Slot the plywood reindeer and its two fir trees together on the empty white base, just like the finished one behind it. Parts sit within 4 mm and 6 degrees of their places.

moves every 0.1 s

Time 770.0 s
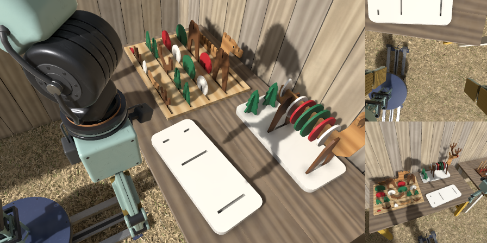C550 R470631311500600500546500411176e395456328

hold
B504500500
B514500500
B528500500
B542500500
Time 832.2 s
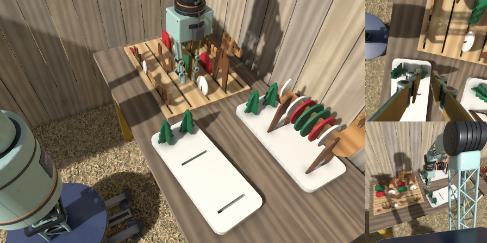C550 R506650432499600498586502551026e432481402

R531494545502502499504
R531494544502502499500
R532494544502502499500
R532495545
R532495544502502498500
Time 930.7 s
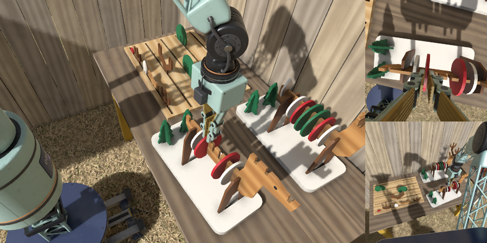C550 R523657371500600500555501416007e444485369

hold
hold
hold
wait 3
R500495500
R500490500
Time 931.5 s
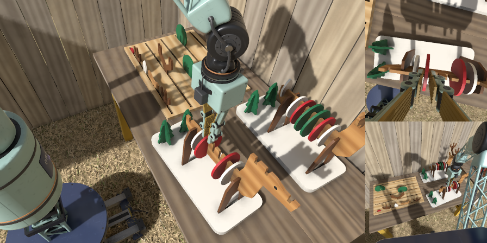C550 R523657371500600500555501416015e444485369

R499486500
R500484500
R500478502
R499473506
R498474515500498500500
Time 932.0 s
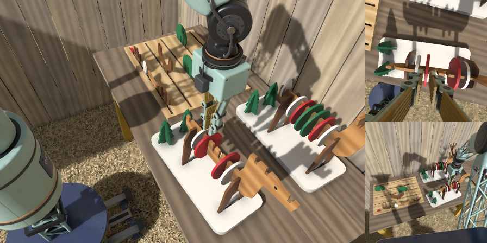C550 R523646372500600501555500416015e437480370

R498479526500495500500
R498488540500491501500
R496495549500487501500
R496504554500484500500
R495510556501483500503
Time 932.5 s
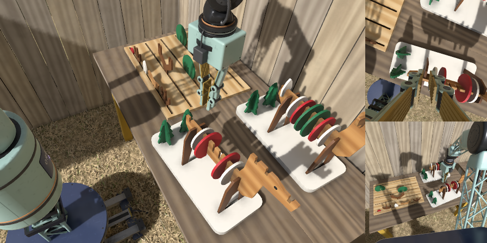C550 R521641393500600499569499428015e433478380

R495514556501483500500
R496516556501482501506
R495516556502481500500
R496517555502481500504
R495516555502480500500
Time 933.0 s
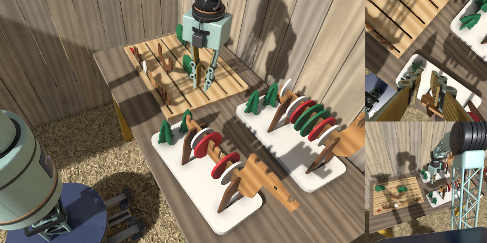C550 R518648422500600499589499454025e437483396

R496516556502480500504
R496517556502480500500
R495516555502480500500
R496516555502480500500
R496516555502481500500
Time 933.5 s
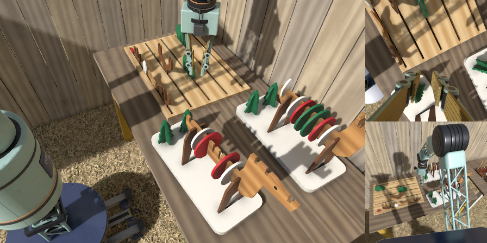C550 R516656451500600498599500489029e440490413

R496517556502481500500
R495517556502481500500
R496517556502481500500
R496517555502482499500
R496517555502483499500
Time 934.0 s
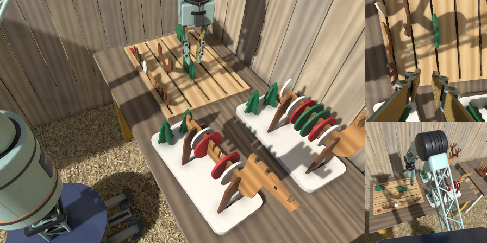C550 R513665480500600498597501523029e443500432

R495516555502484500500
R497516552502486500500
R497517547502488500500
R498517538
R498516529503498499500
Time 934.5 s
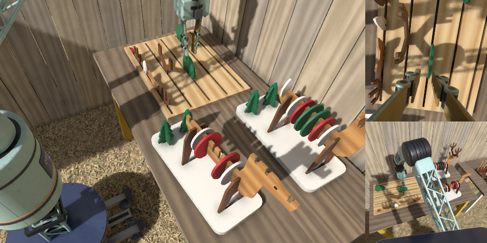C550 R510673506499600498589502545029e444512449

R499515517
R500512507
R501508501
R501502499501500500500
R500499500
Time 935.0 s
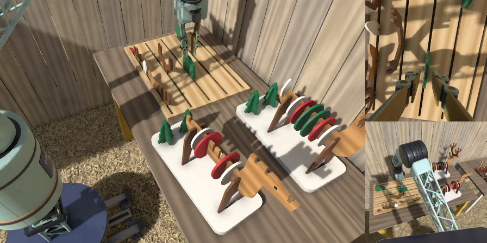C550 R510678510500600500589500545029e445515452

hold
R500501500
R500504500
R500508500
R500512500
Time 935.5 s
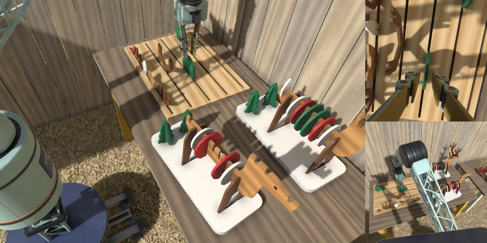C550 R510680510500600500589500545029e445516452

R500514500
R500512500
R500509500
hold
hold
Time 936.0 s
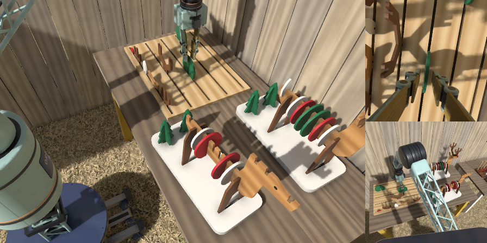C550 R510685510500600500589500545029e447519454

hold
R500500500500500500471
hold
hold
hold
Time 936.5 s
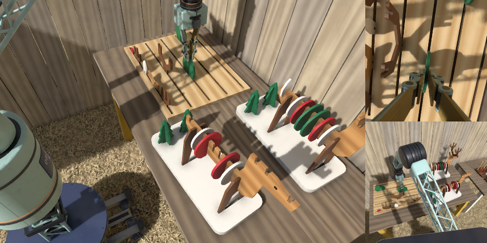C550 R510685510500600500589500545007e447519454

hold
hold
hold
hold
R500497500
R500492500
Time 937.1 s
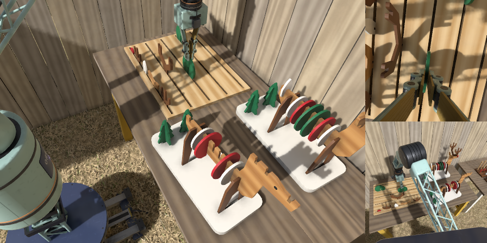C550 R510684510500600500589500545007e447518453

R500487500
R500485500
R500486500
R500489500
R501493500
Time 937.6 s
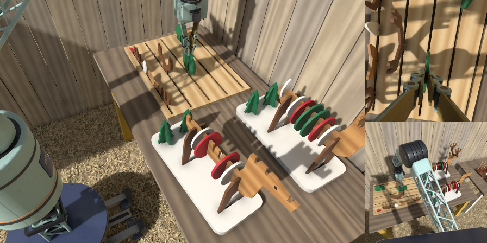C550 R510678510500600500589500545007e445515451

hold
R500500500
hold
hold
R500492499
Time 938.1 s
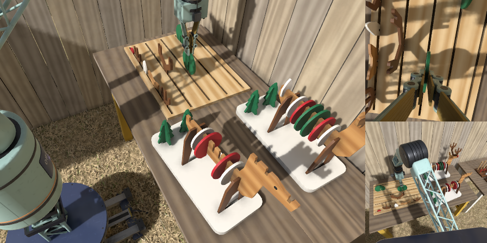C550 R510677510500600500589500545007e445515451

R500483498
R500473493
R502470487500501500500
R503466476500504500500
R504465466500507501500
